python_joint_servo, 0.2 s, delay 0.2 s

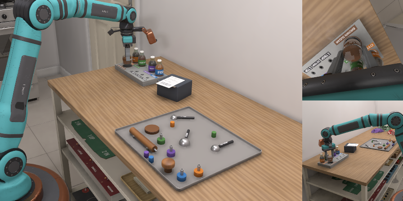R joints -36 19 86 0 75 45, 693 458 78, 0 0 -100, 16 99 0, 47. Base. Camera 275 -1255 680, 28 86 -44, 95 -30 0
arm.servo_j([-0.628, 0.333, 1.504, -0.001, 1.303, 0.792])
arm.gripper.move(0.047)
base.move(0.000, 0.000, 0.000)

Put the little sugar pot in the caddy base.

arm.servo_j([-0.627, 0.338, 1.523, -0.001, 1.280, 0.791])
arm.gripper.move(0.036)
